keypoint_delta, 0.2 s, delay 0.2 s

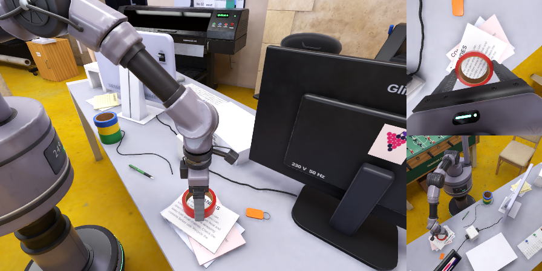R -10 483 381, 1 100 0, 2 0 -100, 95. Camera 564, 0 57 82, 100 0 0

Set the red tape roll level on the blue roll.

R460434541498499495498499504
